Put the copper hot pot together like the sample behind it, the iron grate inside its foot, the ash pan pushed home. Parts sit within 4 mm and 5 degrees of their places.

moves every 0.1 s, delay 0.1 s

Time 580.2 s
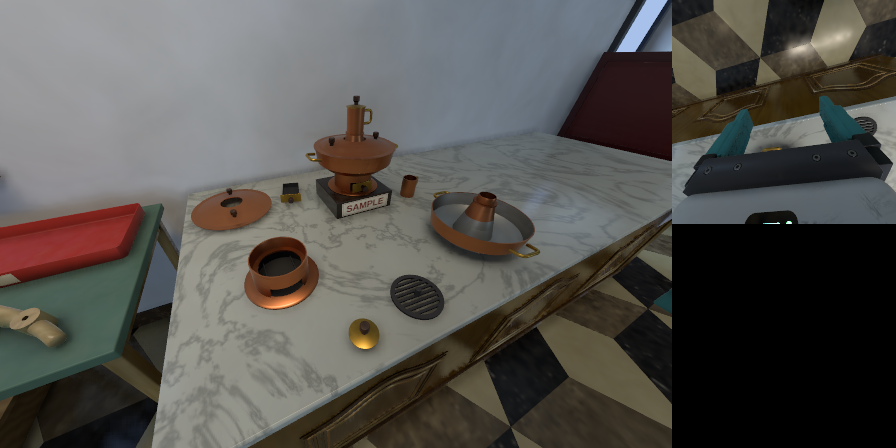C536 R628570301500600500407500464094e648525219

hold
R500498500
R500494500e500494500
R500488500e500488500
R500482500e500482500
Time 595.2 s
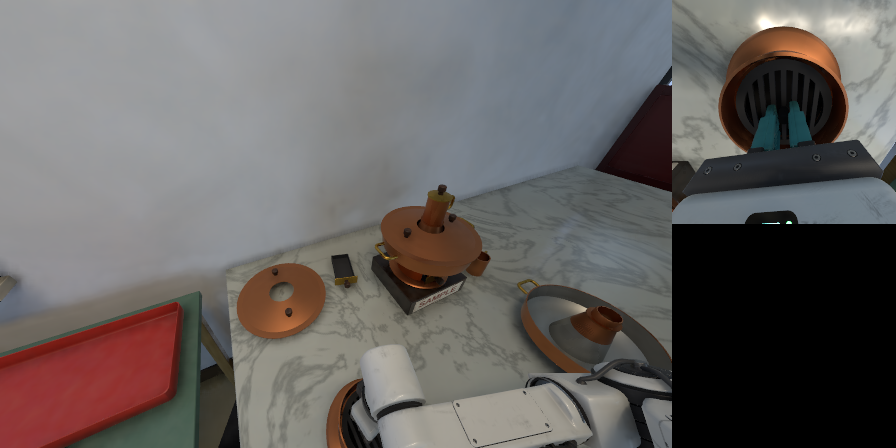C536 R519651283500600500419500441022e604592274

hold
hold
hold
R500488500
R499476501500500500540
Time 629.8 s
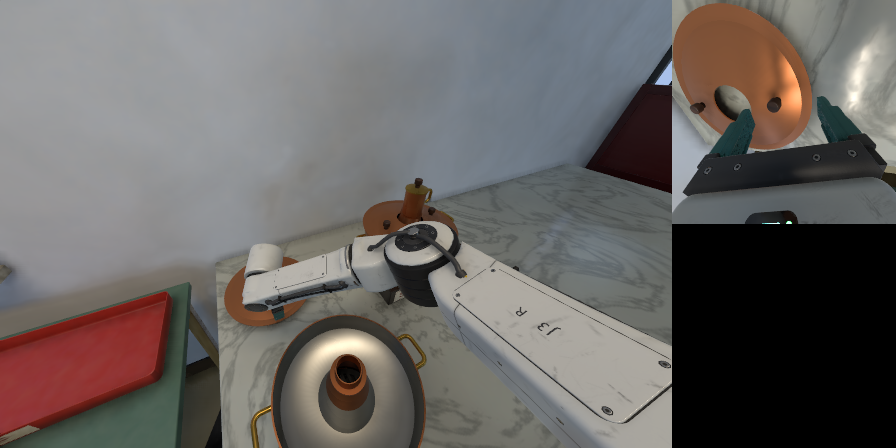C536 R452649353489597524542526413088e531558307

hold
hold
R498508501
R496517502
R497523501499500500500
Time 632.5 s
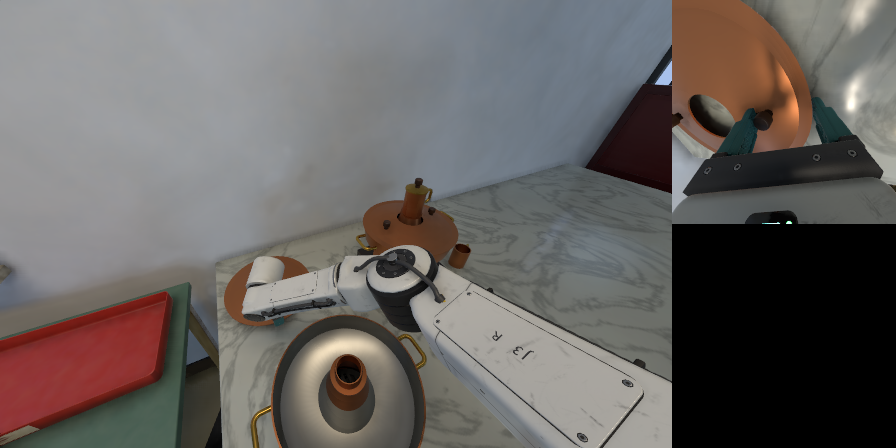C536 R451659353489597521543524413076e525565302

R510451495502494501500e532468520
R516449491502489501500e542464519
R521451488501485501500e544464516
R524455485501483501500e545466512
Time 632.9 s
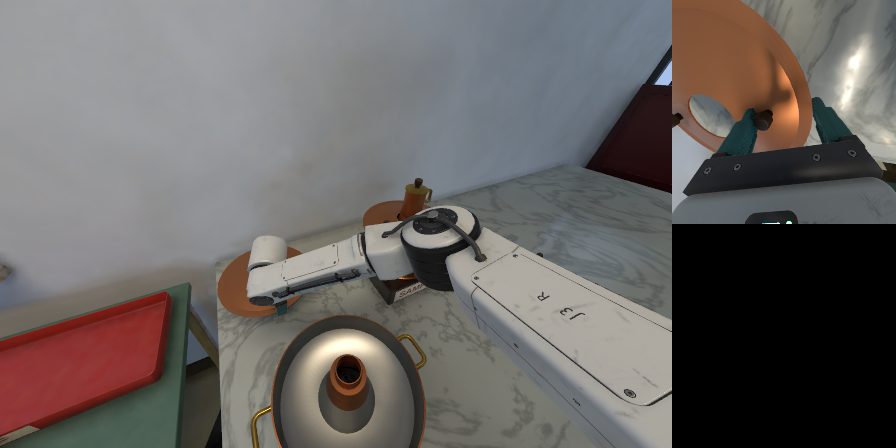C536 R456641350487597521553525419076e537553310

R525456485501482501500e544466508
R526460484501481501500e541470505
R526463484501481501500e539471502
R526467483501481501500
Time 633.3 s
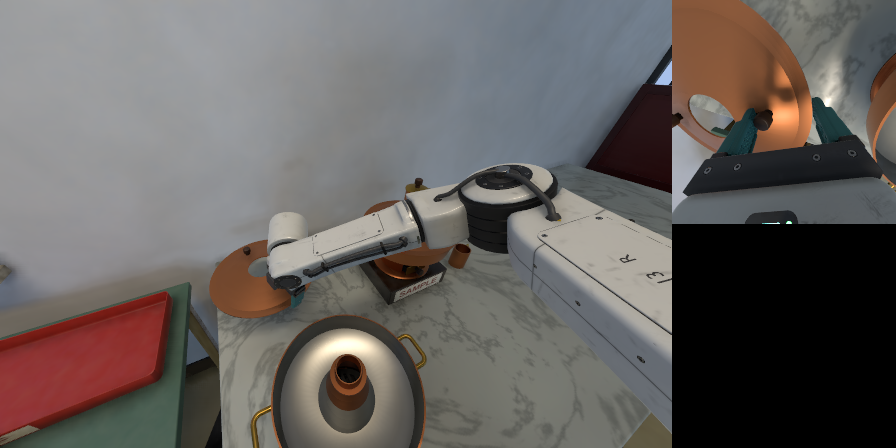C536 R467624343481597516573524436076e554539313

R525468484501481501500
R526471483501481501500
R527472483501481501500e535477493
R527473483501481502500e535477491
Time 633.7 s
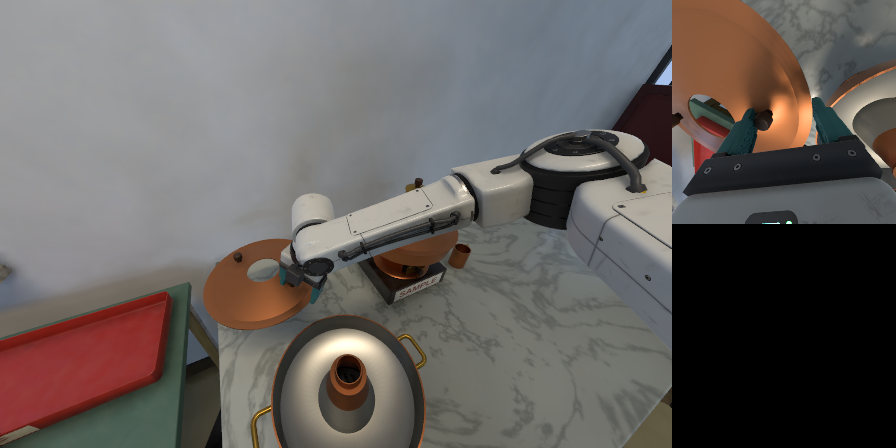C536 R478612336478597510588524459076e569528312

R527475482501481502500e535477489
R529476481500481502500
R530477481500481502500
R532478480500481502500
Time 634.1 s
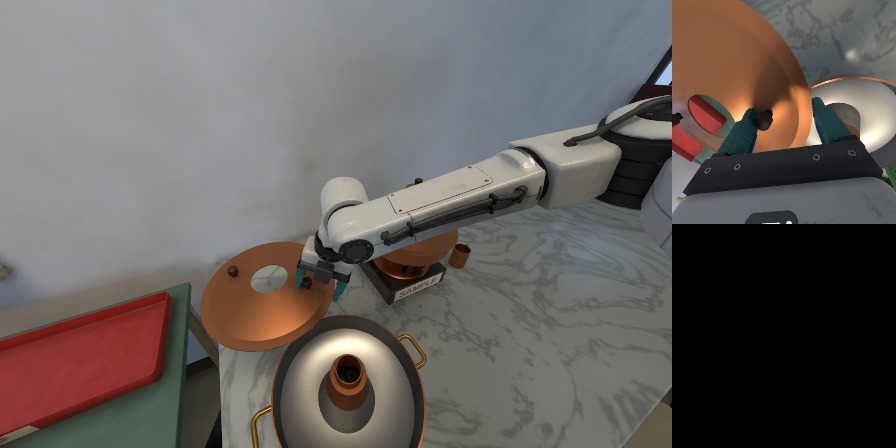C536 R490603328476597503596524486076e582519308

R533480479500481501500
R535482478500481501500e535486480
R538484476500481502500e536488477
R541487474500482502500e540490473
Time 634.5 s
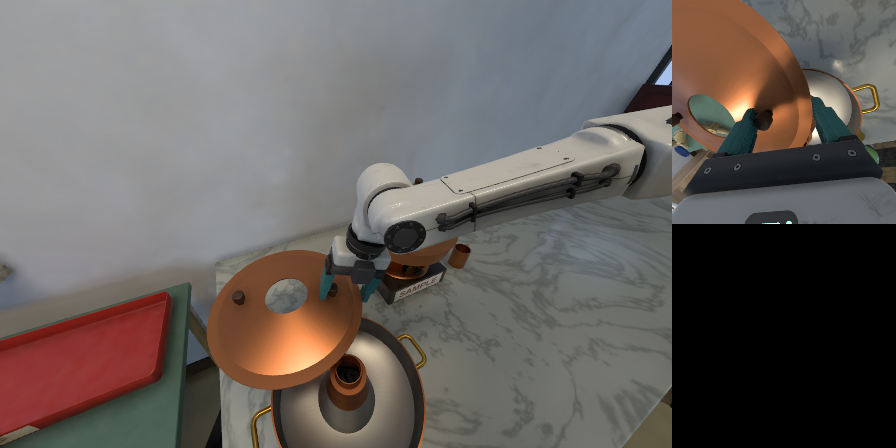C536 R505595319476597496596524514076e596513302

R543492473500483502500e540494471
R544501473500484502500e541499469
R542509474499486502500e536504471
R531519480499492501500
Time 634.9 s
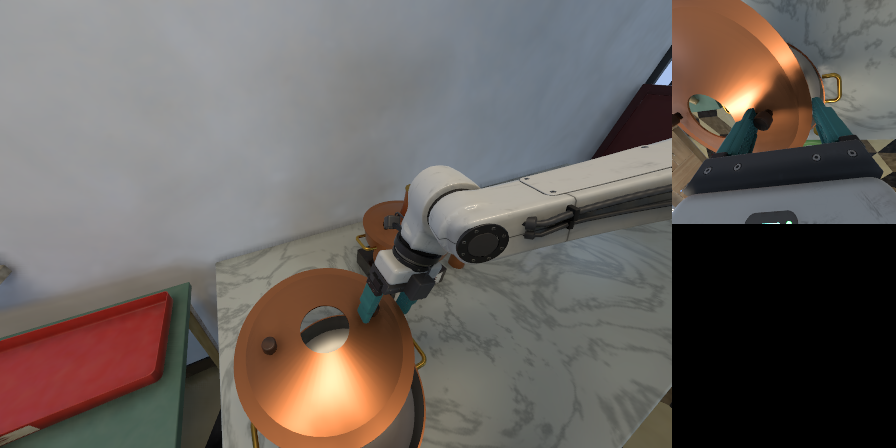C536 R523594309477597491589524538076e612510290

R519527487499497501500
R508532494499499502500
R503531498
R500524499
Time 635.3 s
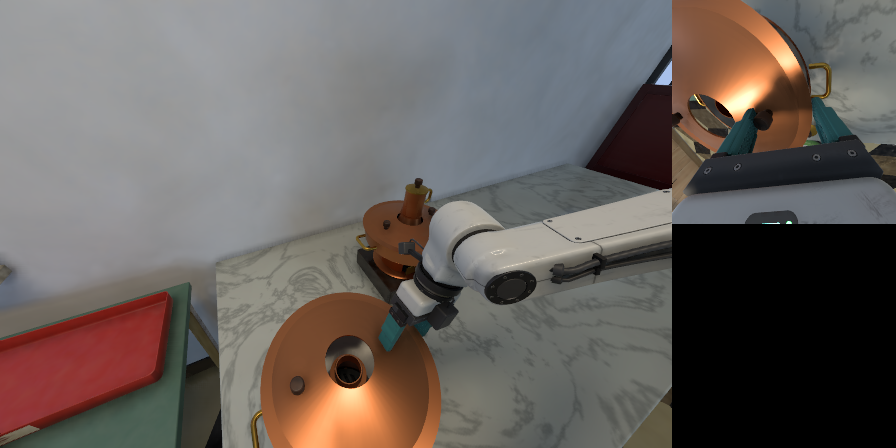C536 R530606304478597489587524542076e619516286

R499516499
R499508499e499506501
hold
hold
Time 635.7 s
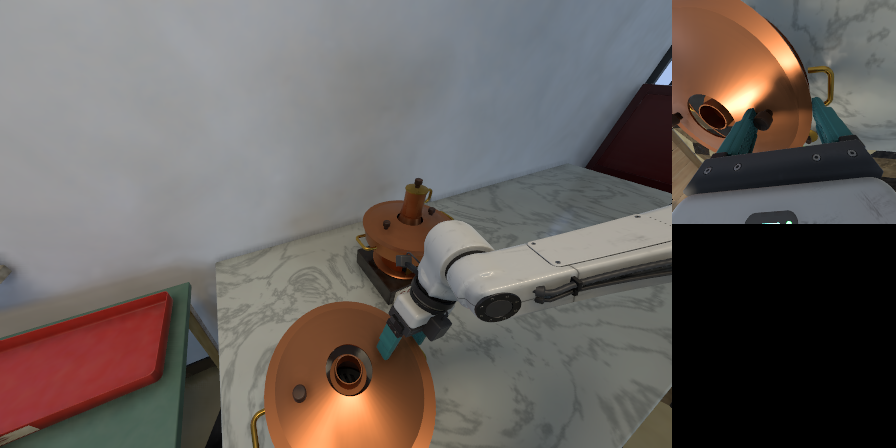C536 R530613304478597489587524542076e619522287

hold
hold
R500506499499500503500
R500514499498500504500
R500518499
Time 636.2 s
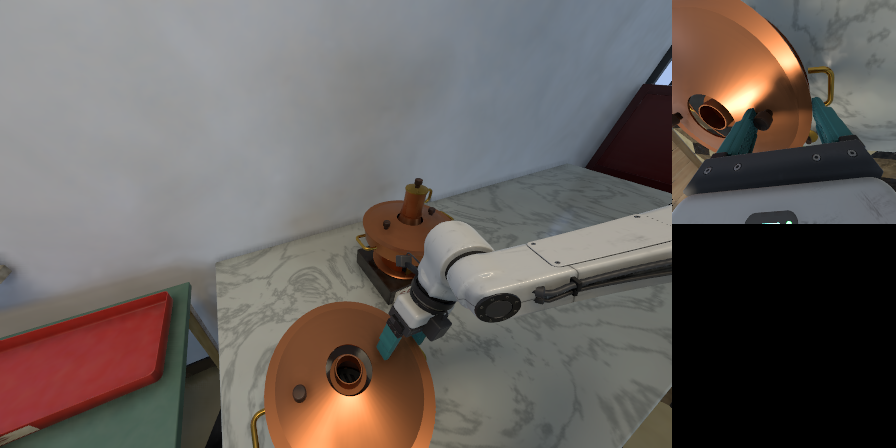C536 R530614304477597489587525542076e619523287

R500516500
R499513499
R499510499
R500508499
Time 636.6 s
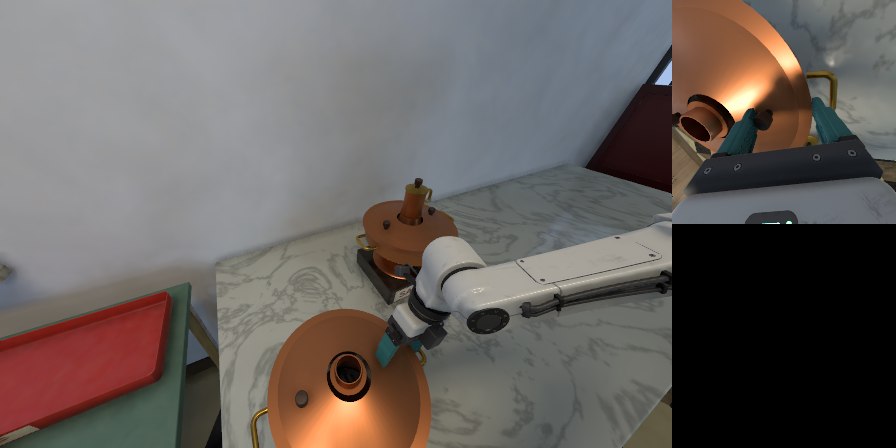C536 R530621304476596488587527542076e619530288

R500506500
R500503500
hold
hold
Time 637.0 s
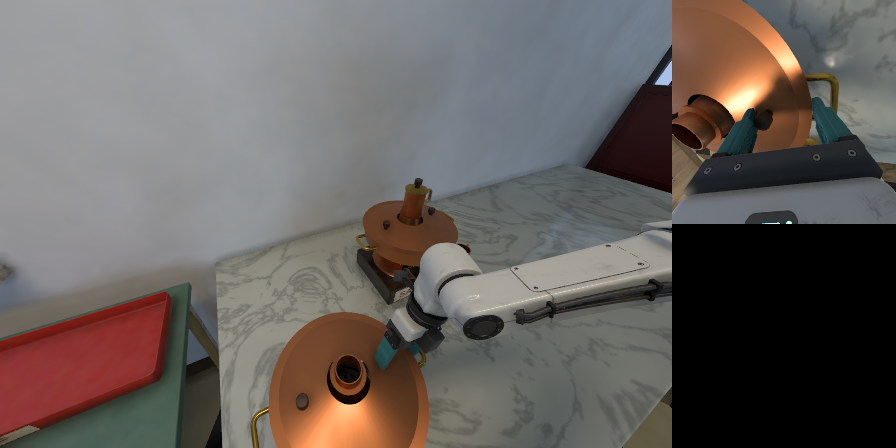C536 R530624304477596488587526542076e619532288

R500498500
hold
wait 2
R499500499500500500516
hold
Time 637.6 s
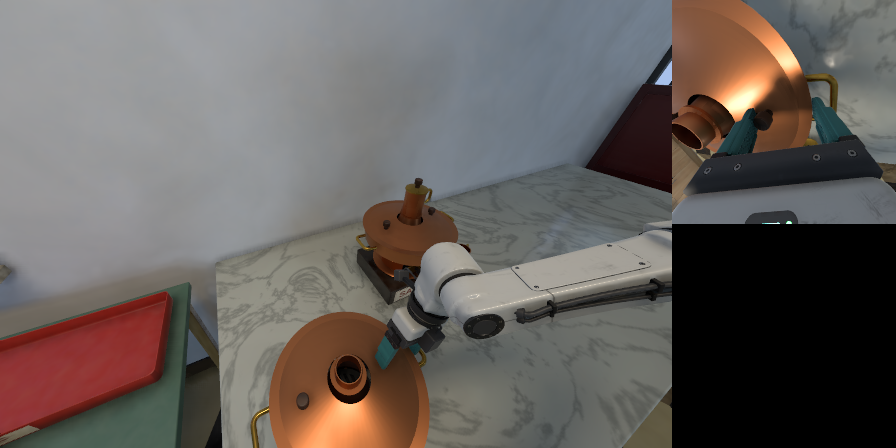C536 R531624304476596488587527542076e619532288

hold
hold
hold
hold
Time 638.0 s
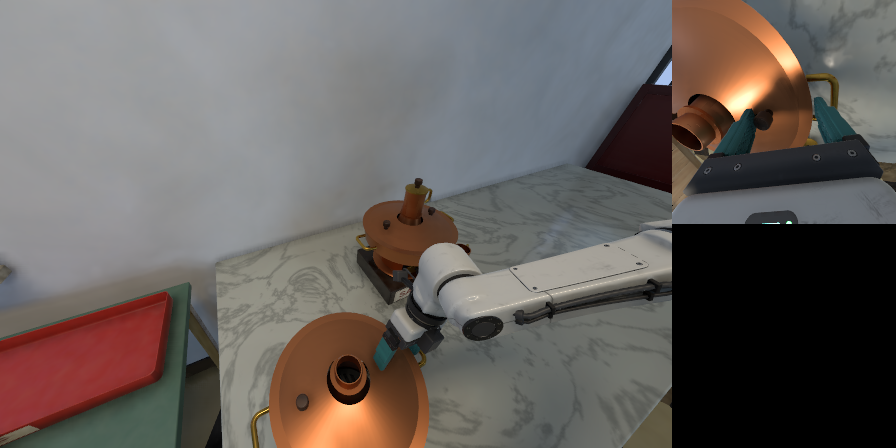C536 R530624304477597488587526542085e619532288

R500500500500500500500
hold
hold
hold
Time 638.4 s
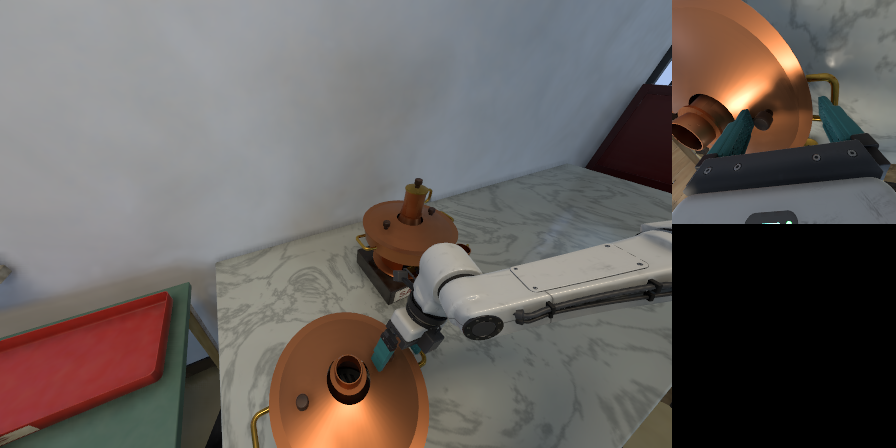C536 R530624304477597488587526542092e619532288

hold
R501499500
R501499500500500501500
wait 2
R499493499
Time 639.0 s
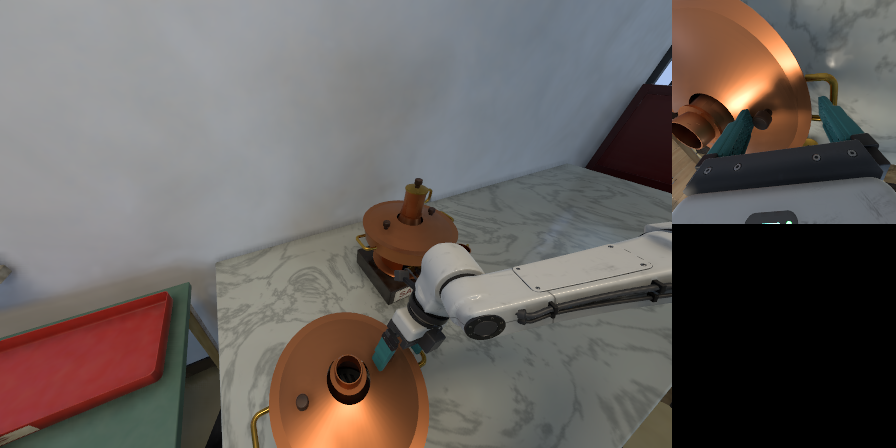C536 R531624304476596488587527542092e620532288

R499486499500500500486
R499478499
R500474500
R500476500
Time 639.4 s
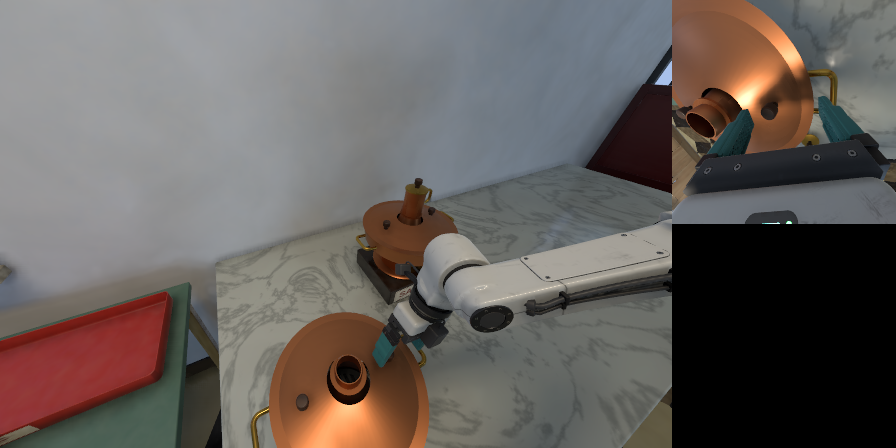C536 R530617304476596488587527542092e620528287

R500482500
R500490500
hold
R500499500
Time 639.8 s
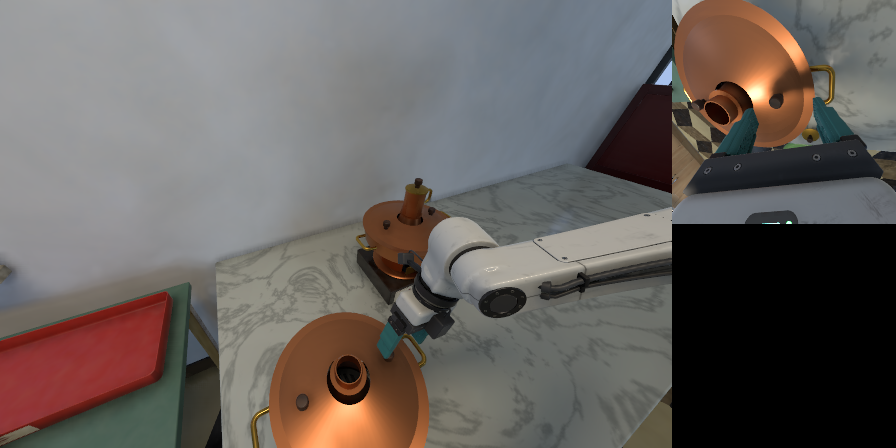C536 R530611304476596488587527542078e620523286

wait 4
B500498500
B500492500
B501484500
B502476500
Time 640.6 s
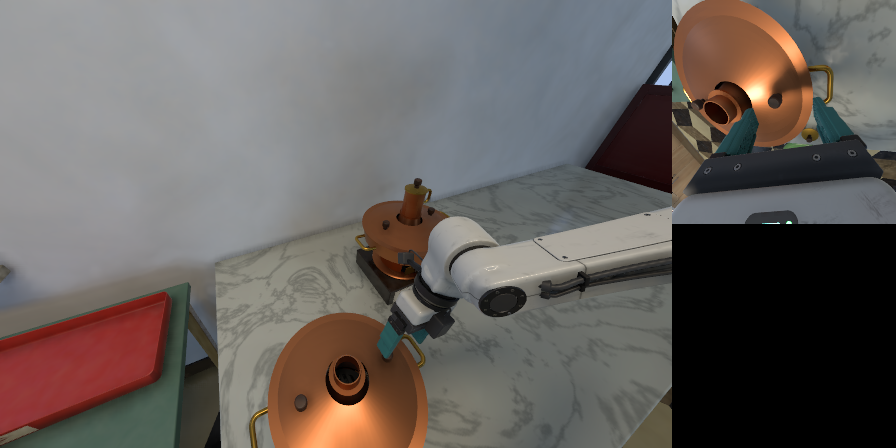C536 R530611304476596488587527542078e621523286

B502468500
B502461500
B503454501
B504449501
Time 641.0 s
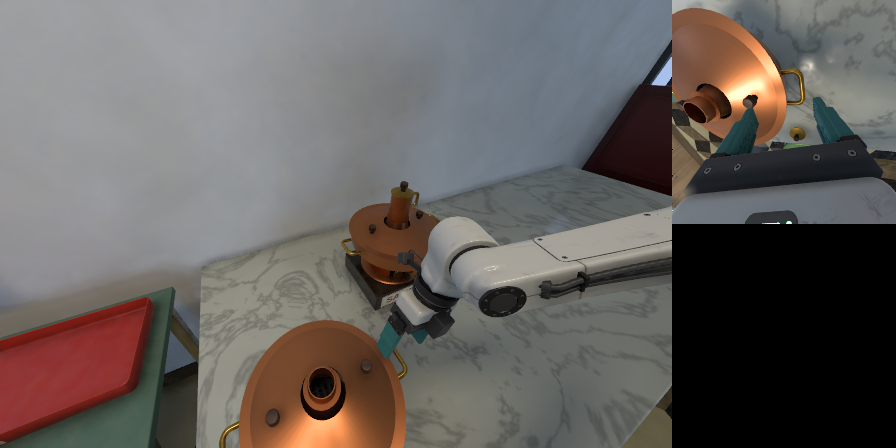C536 R530611304476596488587527542078e620523286

B504445500
B504442500
B504440500
B503440500
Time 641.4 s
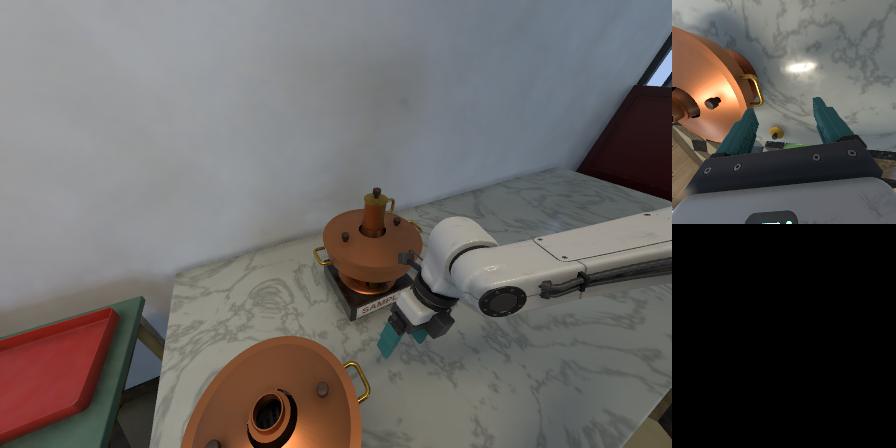C536 R530611304476596488587527542078e620523286

B503441501
B504444501
B504447500
B503452500
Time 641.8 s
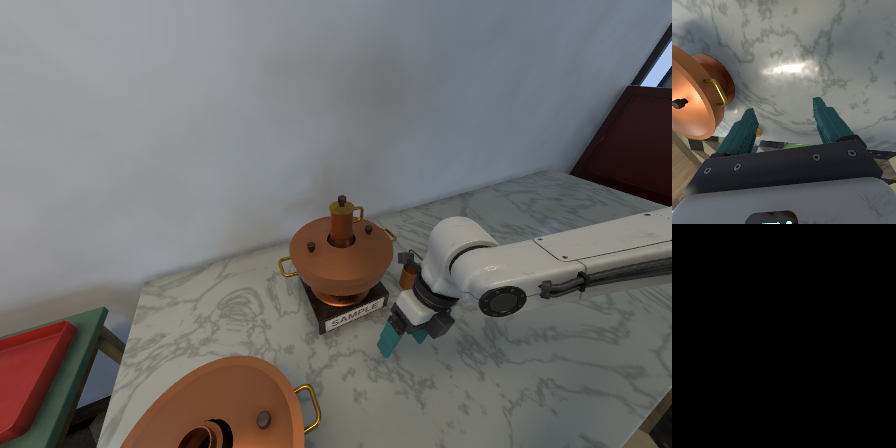C536 R530611304476596488587527542078e620523286

B502458500
B502464500
B502472500
B502480500
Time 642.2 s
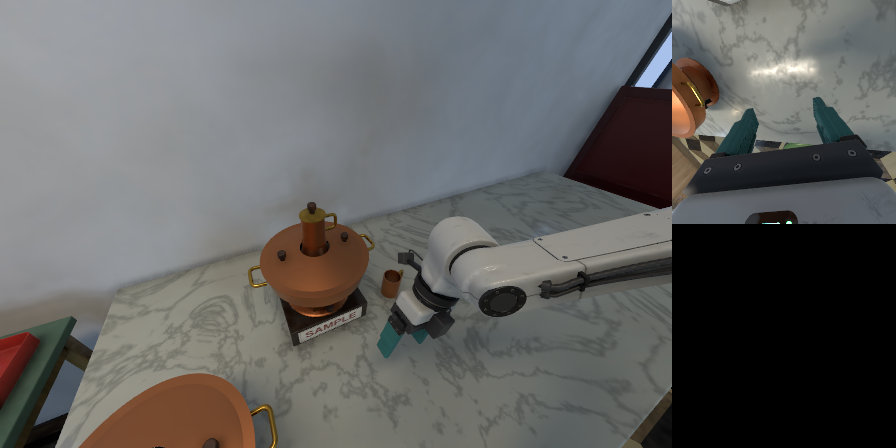C536 R530611304476596488587527542078e620523286

B501489500
hold
hold
hold
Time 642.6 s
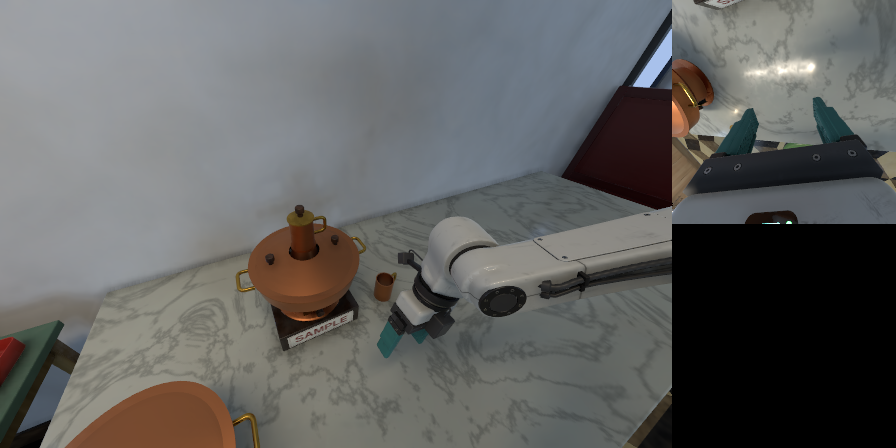C536 R530611304476596488587527542078e620523286

hold
hold
R501505511500501499500
R503510524501503498500
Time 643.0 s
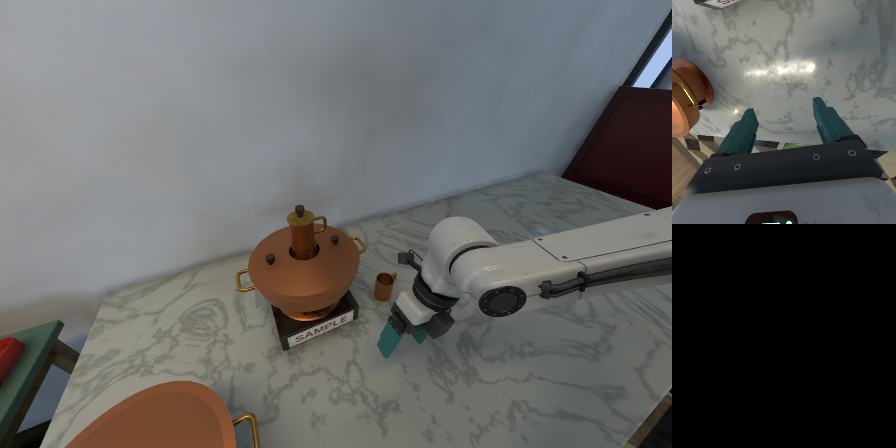C536 R530611304476596488587527542078e621523286

R505515538502507497500
R507517547502511495500
R507517552502515493500e480507518
R507516553503516492500e476505520
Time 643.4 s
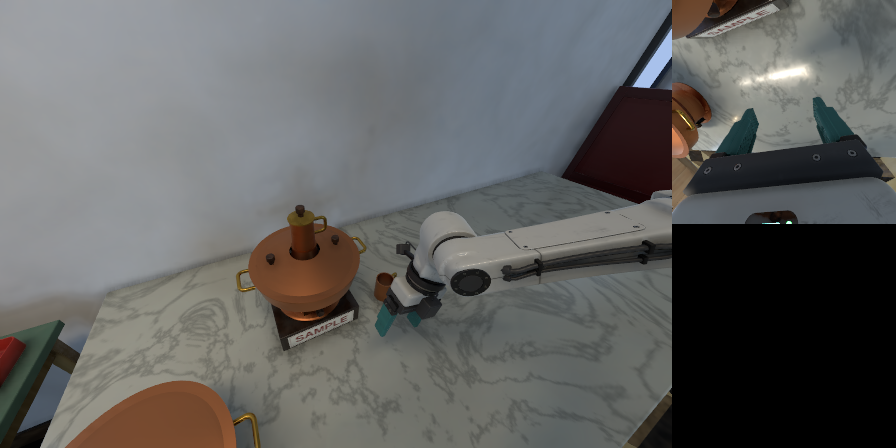C536 R532617318479597492591522534078e617526290

R508515554503517491500e476506519
R509517553502518491500e474509519
R508520552501517492500e470513520
R507522549501515492500
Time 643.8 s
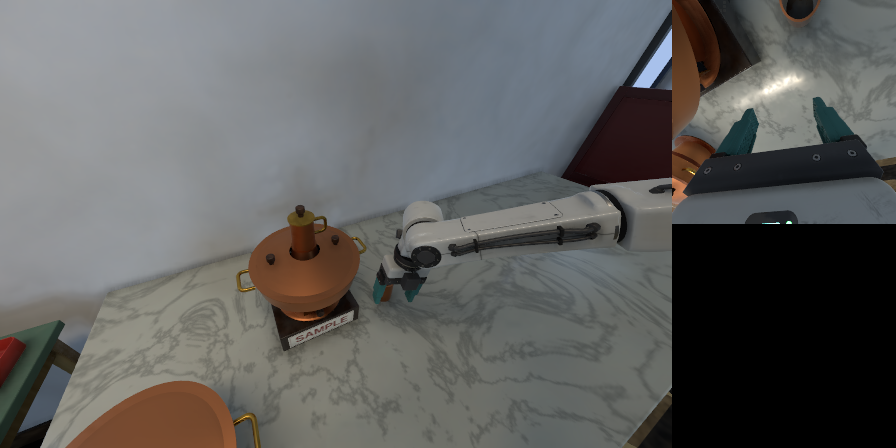C536 R535624341490599498599510511078e606530298

R506525540501512493500
R504527528501509495500
R503524516501505497500
R501518507501502499500
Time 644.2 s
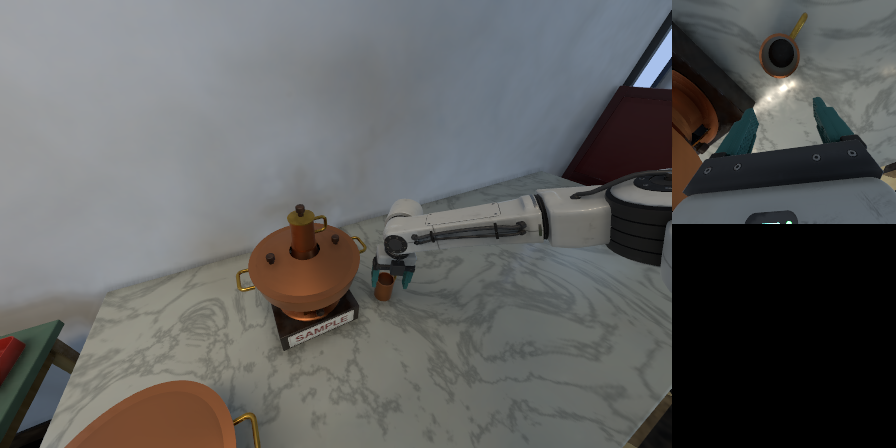C536 R538634358499600499600501493078e595537305

R500510502
hold
hold
hold
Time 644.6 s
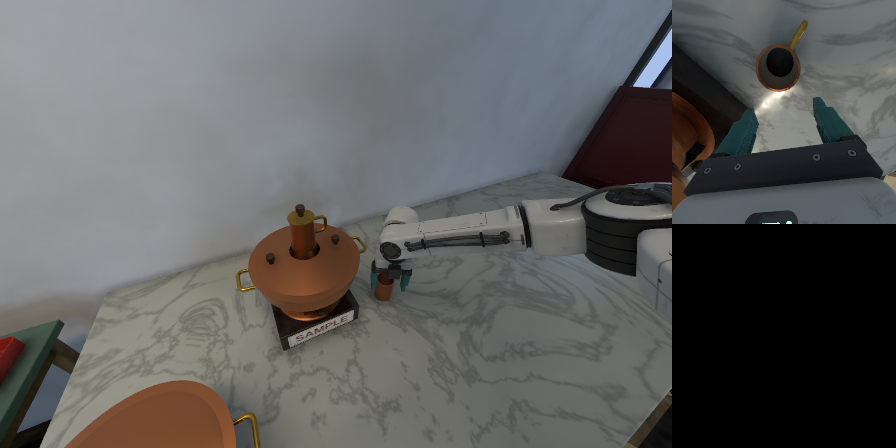C536 R538639359500600500600500491078e593541305

hold
hold
R501499506500491500500e496499502
R502500513500482500500e491500504
R502502519500474500500e487503505
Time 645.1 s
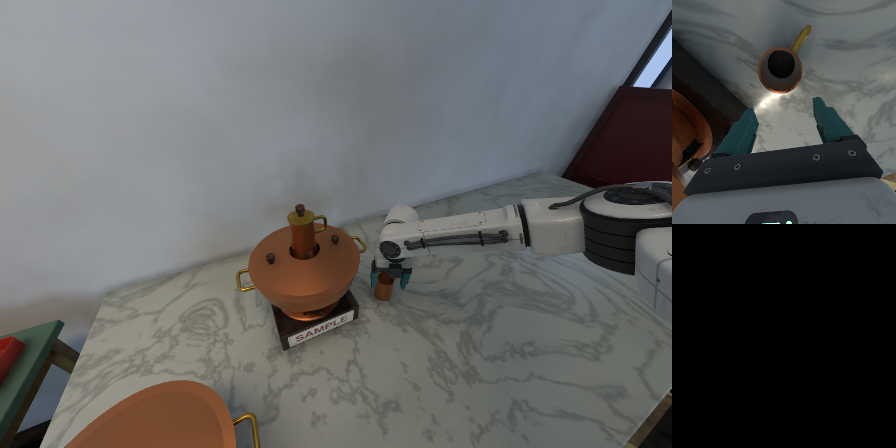C536 R538639361500600500600500500078e592541306

R502503520500471500500
R502506520500471500500
R503510518500474500500
R502518512500482500500
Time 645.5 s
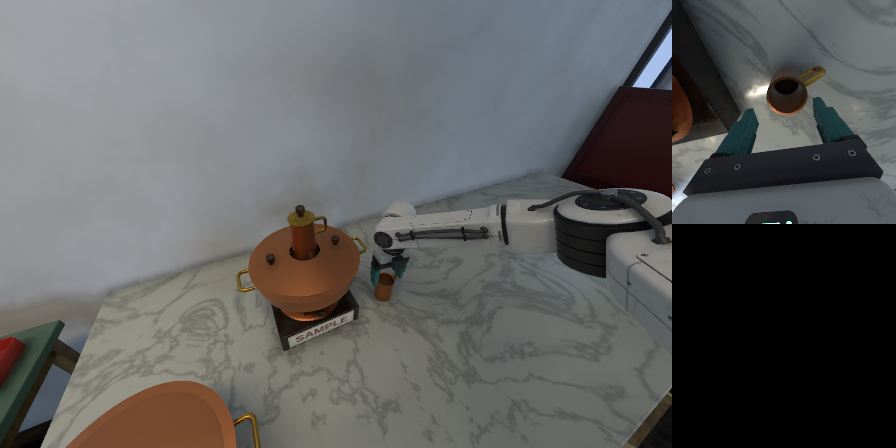C536 R539642369500600500592500539078e587544308

R501523506500490500460
R500522502500496500460e490514501
R500517500501499500460e494510501
R497516496e495508501
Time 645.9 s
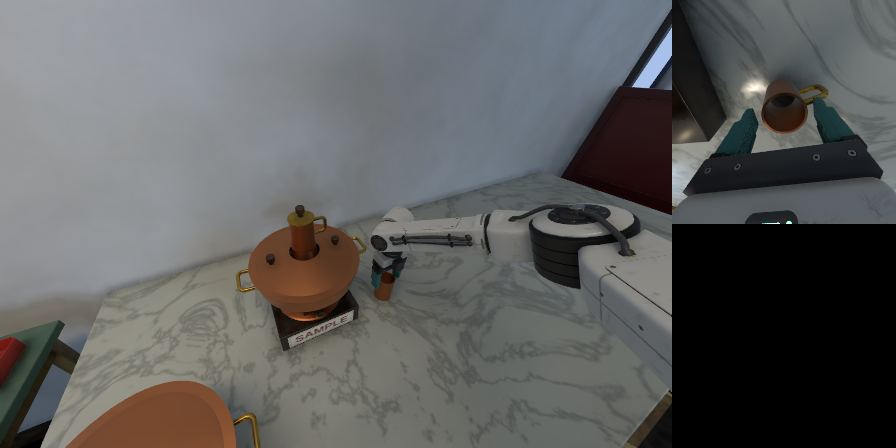C536 R540648373501600501586498551078e582550308

R495515493497500502460e496510499
R494515492496500503460
R496516492496500504460
R497516493496499504490
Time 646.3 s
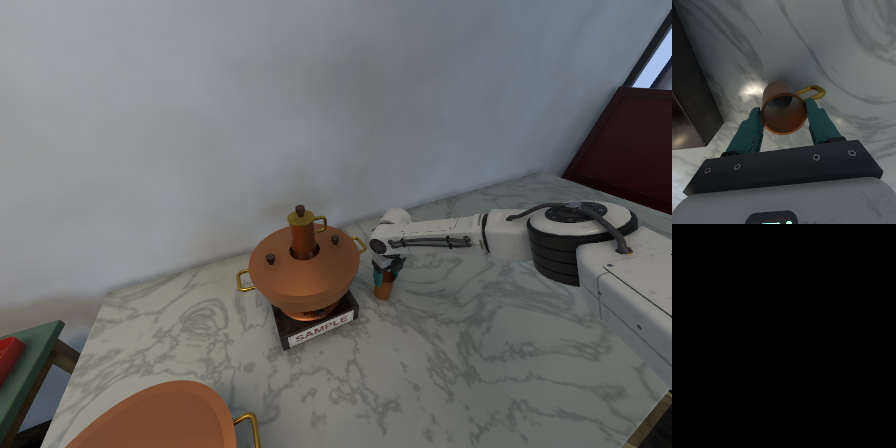C536 R540648374503600504586495550060e581549309

R496516493496499503490
R496516493496500503490
hold
hold
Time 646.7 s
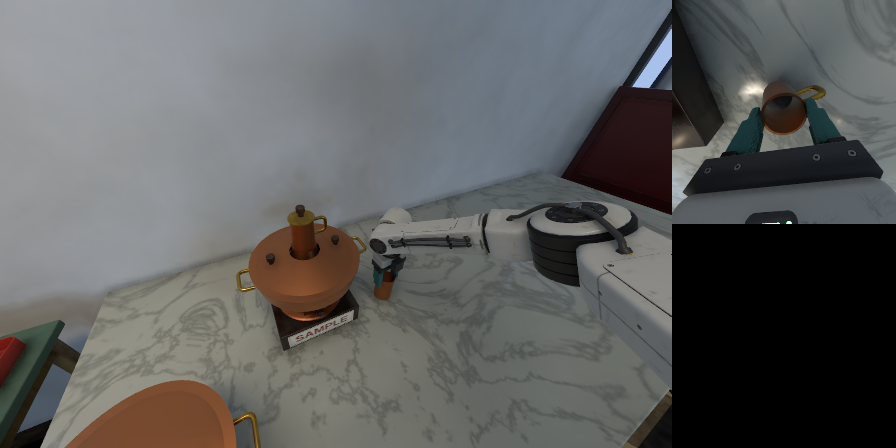C536 R540648374503600503586495551060e581550309

R497506493
R497498492
R499494490
R502492488
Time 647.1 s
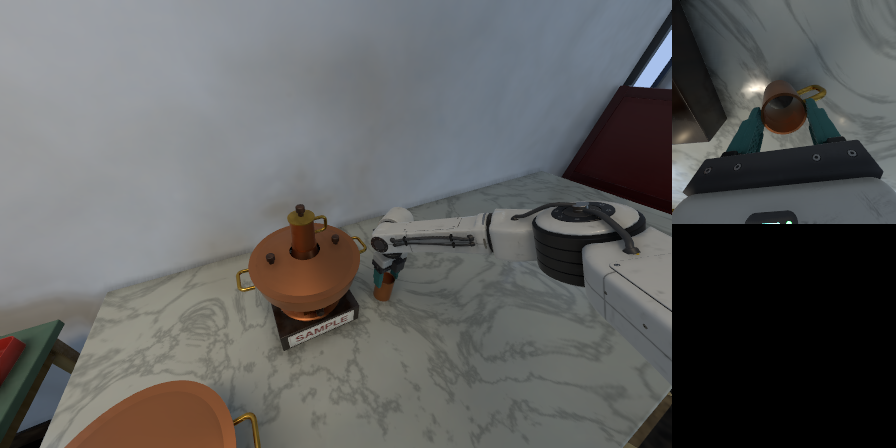C536 R540647372501600501586499551059e582549308

R509494477e523487494
R514497465e533485489
R517498456e538485485
R518499452e537487483
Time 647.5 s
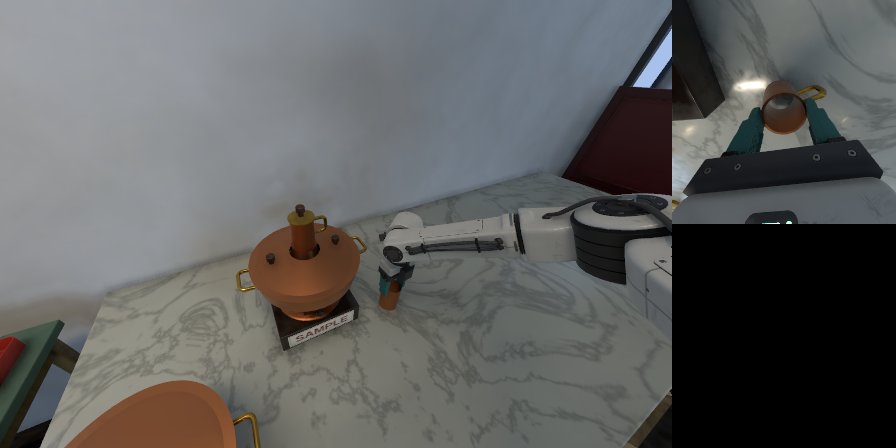C536 R544645361500600500586499551059e592545305

R518500452e534490482
R517500457e532492481
R513500465e525495484
R510500474e516496489
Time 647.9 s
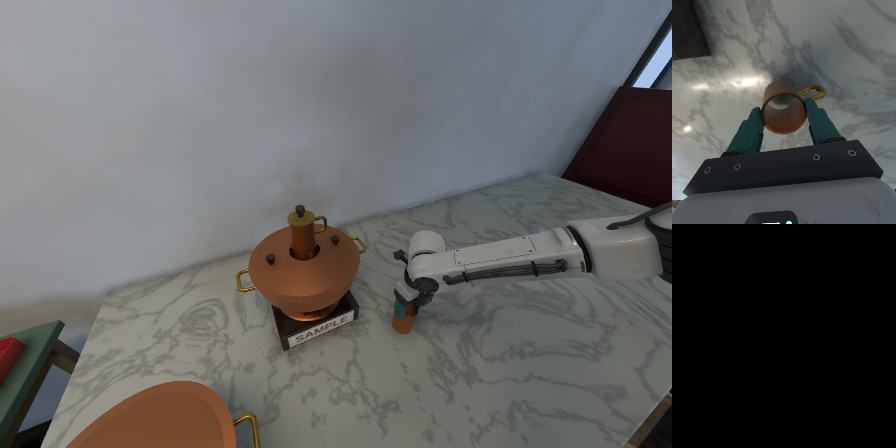C536 R551645342500600501586500550059e607540298

R505498486
hold
hold
hold
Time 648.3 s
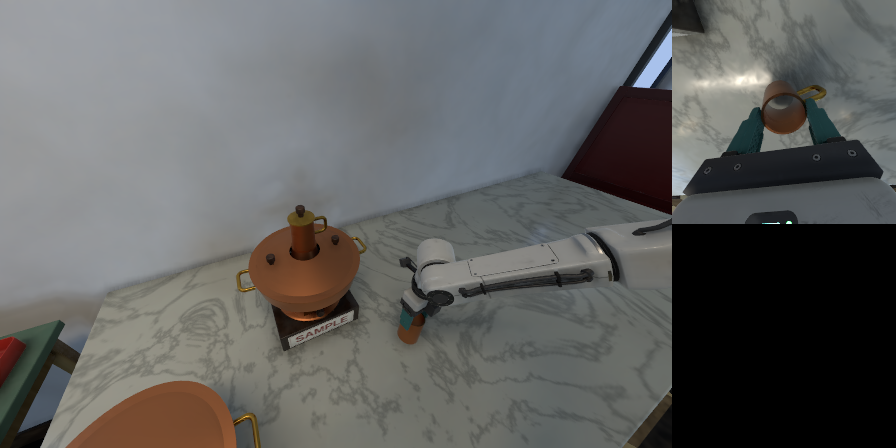C536 R553646337500600500586500550059e611539295

hold
hold
hold
R501500501
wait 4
B497504500
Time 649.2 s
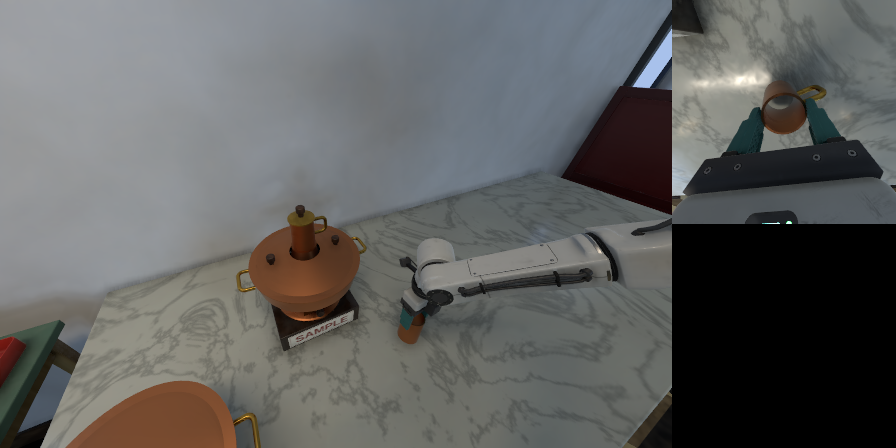C536 R553646337500600500586500550059e611540295

B493510500
B490516500
B487520500
B485525499
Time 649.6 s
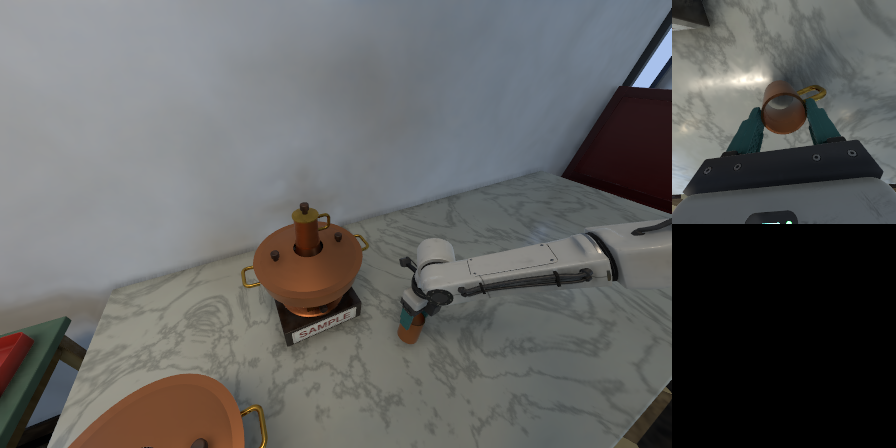C536 R553646337500600500586500550059e611540295

B482530499
B478534500
B476537500
B474540500
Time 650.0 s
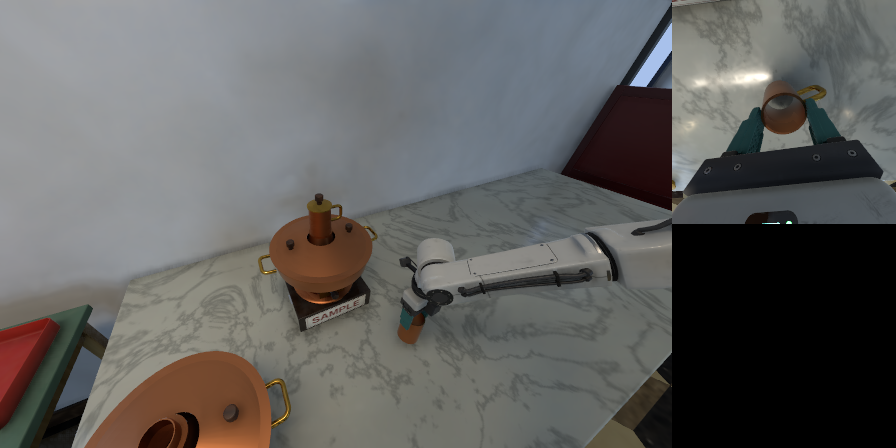C536 R553646337500600500586500550059e611540295

B473544500
B471546499
B470547499
B469548500
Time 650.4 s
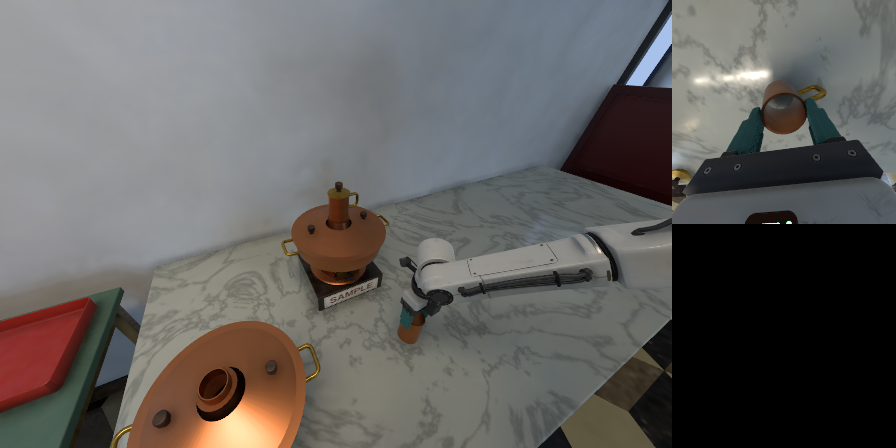C536 R553646337500600500586500550059e611539295

B469549500
B470548500
B470547500
B471546499
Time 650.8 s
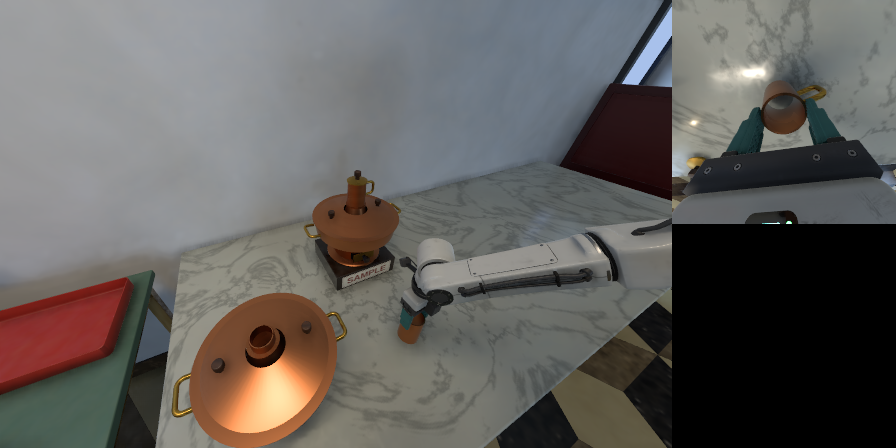C536 R553646337500600500586500550059e611540295

B472544499
B474541500
B476538500
B478535500
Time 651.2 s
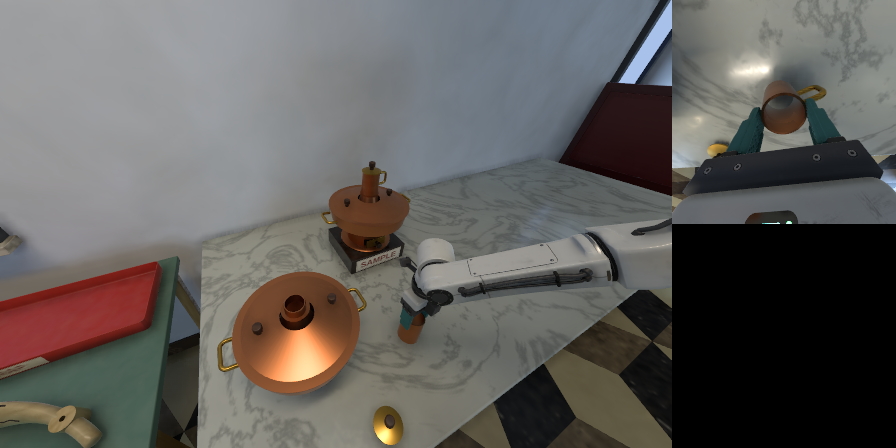C536 R553646337500600500586500550059e611540295

B480531500
B483526500
B487521500
B490516500
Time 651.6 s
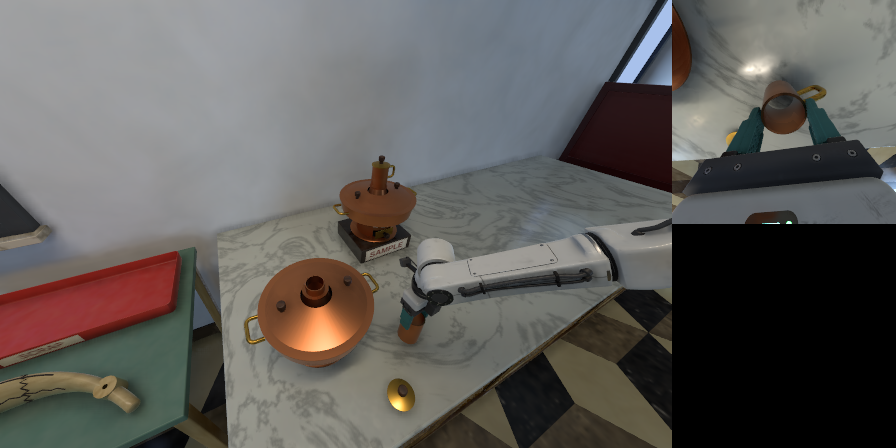C536 R553646337500600500586500550059e611540295

B493511500
B496506500
hold
hold
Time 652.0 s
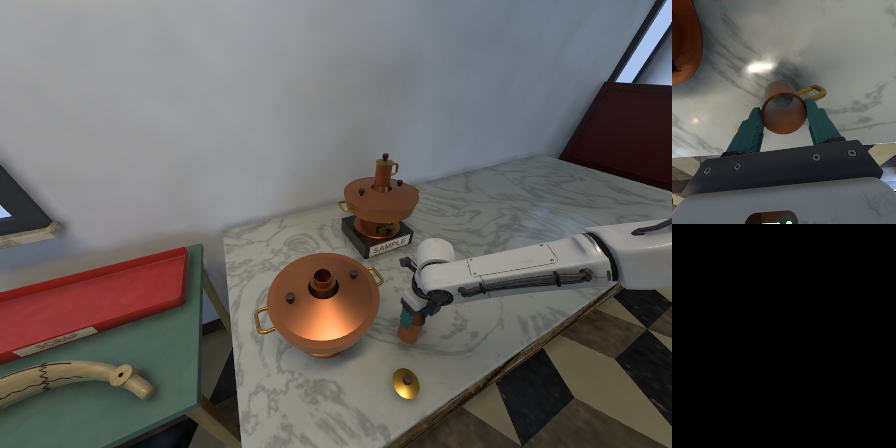C536 R553646337500600500586500550059e611540295

R499498499
R492492495
R483484489500501500500
R475478478500502500500
